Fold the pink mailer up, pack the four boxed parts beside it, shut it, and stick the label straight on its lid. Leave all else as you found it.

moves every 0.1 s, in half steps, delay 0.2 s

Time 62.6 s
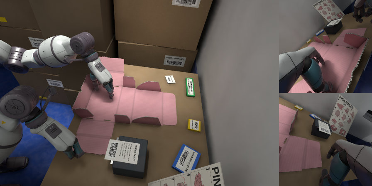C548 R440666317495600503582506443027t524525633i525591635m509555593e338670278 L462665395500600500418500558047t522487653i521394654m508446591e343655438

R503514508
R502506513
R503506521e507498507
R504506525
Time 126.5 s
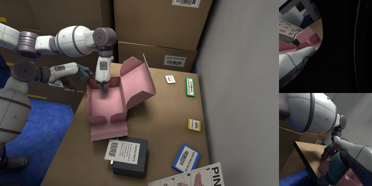C548 R437654399540589521580455540053t522510654i521611654m508554593e369654270 L461665405499598518493482598002t521463653i525437652m508444579e361637447

R500536500i503470499 Lm500501500
R499542499i504469499 Li500500499m500501501
R499546499i504469498
R499548499i504467498 Li500501500
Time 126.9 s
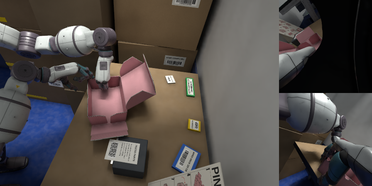C548 R437654399541589521579454540053t522510654i521611654m508554593e369654270 L461665405499598518493482598003t521463654i525436653m508444579e362637447

R500548500i504466498
Ri505464498
Ri505463497 Lt501495499
Ri505462497 Li500500499
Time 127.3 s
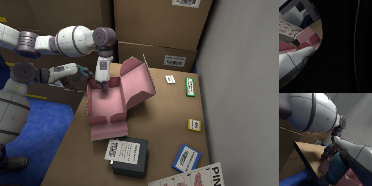C548 R436654399542588522579453539053t522509654i520612654m508554593e368655270 L461665404499598518493482598002t520463654i525436653m508444580e361637447

Ri505461496
Ri506460496
Li500501500
Ri506459495 Lt500496499
R501536501i506458495 Lt500499500
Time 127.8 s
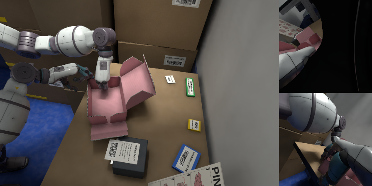C548 R437654399543588522579452539053t522509654i521611654m508554593e368655270 L461665405499598518493482598003t520463654i525436652m508444580e361637447

R504528501i505458495 Lt500501500i500499500
R501524501 L506498505494498500500
R500522500 L508490509487496499500t500501500i500498500
R499522499 L506476514480494498500i500498500
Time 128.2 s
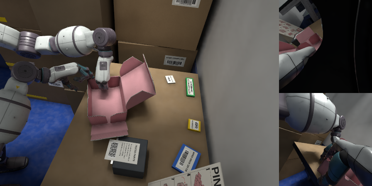C548 R437653399541589521579454540051t522509654i522607655m508554593e369654271 L461665404499599516493484598005t521465654i525435652m508444580e361637447

R499526499i504464494 L504466517477492498500t500503500i499496500m500500499
L504462517476490497500t500505499i498489501m500500502
Ri503471495 L504468514476490497500i498486502m500501506
Ri503473496 L503484508486494498500t500501500i498488502m500500506
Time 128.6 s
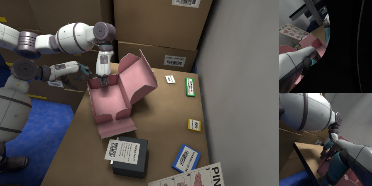C548 R437652399540589521580455540046t522510654i523599654m508554593e370654271 L462659407500600502487498599011t521469654i525430653m509444581e359638449

Ri503474496 Lt501497500i499493501m500501507
Ri502476497 Lm500502505
Ri502477497 Li500498500m500501505
Ri502478497
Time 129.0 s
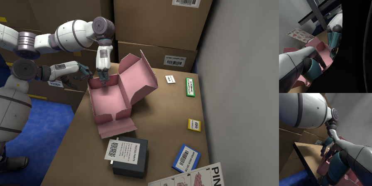C548 R437652399540589521580455540046t522510654i523599655m508554593e370654271 L462656407501600496485505599016t521468653i523418654m509446590e358639449

Ri502479498 L501502501499500501500t500498500i500501500m500499502
Ri501480498 L501502499497500500500t500495500i500503500
Ri501482498 L500504497496500499500
Ri501482498 L501504493494506500500t500496500i500504500
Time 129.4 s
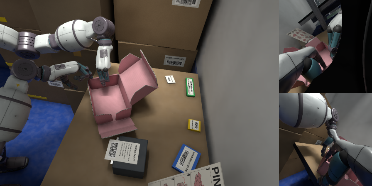C548 R437652399540589521580455540047t522510654i522600655m508554593e370654271 L462656407501600495485505599013t521466653i523418655m509446593e358639449

Ri502483499 L504504490494514500500t500501500
Ri502484499 L507504490493520499500i500504501
Ri502485499 L505504491492522500500i501504500
Ri501486499 L505506494492518500500i500505500
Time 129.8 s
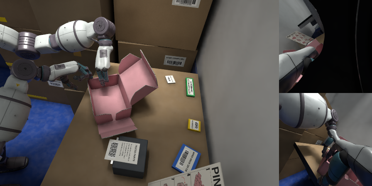C548 R437652399540589520580455541047t522510654i522601655m508554593e370654271 L461656406501600490493510599014t522468654i523422655m509445593e359639448

Ri501487499 L505506494494512500500i501506500
Ri501488500 L505506494497506500500t498495499
Ri502488500 Lt498495499i501506500
Ri502489500 Lt498495499i501506500
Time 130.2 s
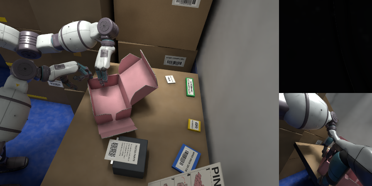C548 R437652400540589520580455541048t522510654i521602655m508554593e370654271 L461656405500599487502513599014t523471654i524429655m509445593e362637447

Ri502490500 Lt498494499i500504500
Ri501490500 Lt498490498i500503498m500500499
Ri501491500 Lt499486497i501505497m500501496
Ri501492500 Lt499485497i501506497
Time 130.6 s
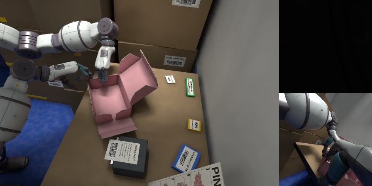C548 R436652399540589520580455540048t522510654i522602655m508554593e370654271 L461656405500599487502513599011t524472654i525435655m509445593e362637447

Lm500500496
Ri501493500 Li500502499m500500496
Ri501493500 Lm500500496
Ri501494500 Lm500500496
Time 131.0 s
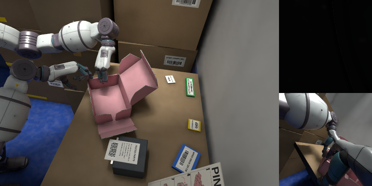C548 R436653399540589520580455540049t522510654i521603655m508554593e369654271 L462656405500599487502513599006t523470654i526440652m509446587e362637447

L502506504499490501500m500500496
Ri502494501 L498506514499474501500m500500496
Ri502495501 L495506520500466500500m500500496
Ri501495501 L494506519500464500500i501505499m500499497
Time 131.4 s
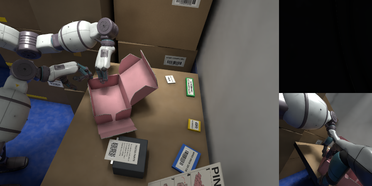C548 R436653399540589520580455540049t522510654i521604654m508554593e369654271 L461656406501599486494514599003t522465653i526437653m509446582e359639448

L496512513499468501500i501508497
Ri500495500 L499520510499474501500t500498500m500499499
L500532508500486500500i501509497
L502540507
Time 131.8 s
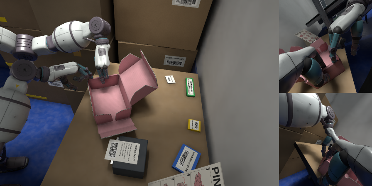C548 R436653399539590521580456541050t522510654i522606655m508554593e369654271 L461657408504599486472514595000t522459652i525433654m509445579e352644449

L502534507501498501500
Li502511496
Li502510497
Ri500494501
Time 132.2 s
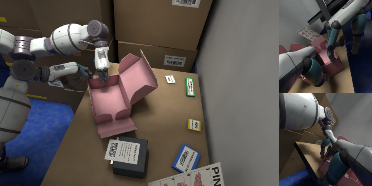C548 R436653399539590520580456541050t522510654i522606654m508554593e369654271 L461660408505599487470514594000t522459652i525433655m509444577e350646449

R508524500 Lt501499500
R510510495495492509500 L502514507503500503500
R515492486495480509500i500496500e536462460 L502510504507500504500
R519466461495484512500t500504500e543452450 L503506503509500505500i501510496
R522442434495500514500i500497500e537454453 L503504503509500505500
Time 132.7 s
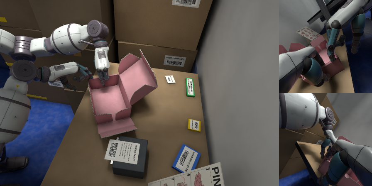C548 R437652398537591521577458547049t522510654i522604655m508554593e372651267 L461660408504599489470512595000t523459652i525433655m509444577e350645449

R531448412494514516500i500496500e527458455 L500502503506500503500t500496499i502512496
R548470398491520519500t500504500e521460452 L499502501
R558492391490522520500t500504500e514464451 L500502500501500501500t500496499i501507498
R558500393490522520500t500504500e510468453 Lt500498500i500503500m500500501
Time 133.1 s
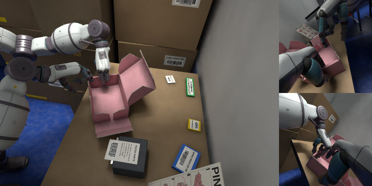C548 R443643381528595516584468544042t522514654i522599655m508554593e378642256 L461660408503600493469507595001t522462653i526437654m509444578e351644450

R539502427494516513500t500504499i500494499m500500499e505478470 Lt500497500m500500503
R517502469t500499500i500499500m501500500 Li500504499
Rt500499500 Lt501495499i501505498
R499502501t500499500m500500501 Lt501494498i501507497
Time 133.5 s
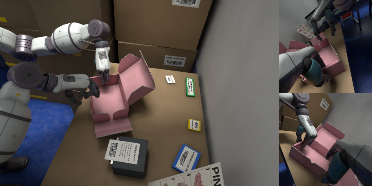C548 R451644365520597509591478535036t522518653i522596654m508554592e379638249 L461660408502600494470507595002t522464654i525438654m509444581e352644450

L500504500t501493499m500500499
Lt501493499i502509497
Re496510510 Li502509496m500500499
Re482532526 Lm500500499
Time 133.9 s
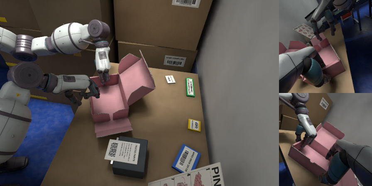C548 R451644365520598509591478535038t522517653i522598655m508554593e379638249 L461660408502600494470507595002t522463654i526438654m509444580e352644450

Re467550543 Lm500500499
Re451568561
R499500501e442578571 Lt500495499i500505499
Re413614610
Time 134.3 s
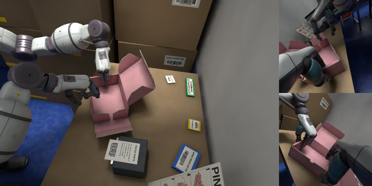C548 R451644365520598509591478535038t522517653i522598655m508554593e378639250 L461660408502600494470507595002t523463654i526438654m509444579e352644450

Re426588598 Lt501494499i501506498
Re450552574 Li501508497
Re444556587 Li501506497
R499506501499500501500e445550585 Lt501495499i501504498
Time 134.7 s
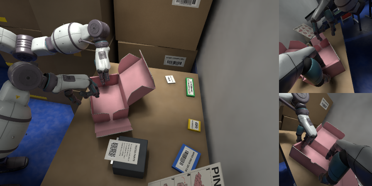C548 R451643365521597509591478535038t522517653i522598655m508554593e365656268 L461660408502600494470507595002t523464654i526438654m509444579e352644450

Re456536576 Lt501494498i501505498
R499502501e453532579 Li501505499m500500501
Re463524566 Li501506498
Lt501494499i501507497
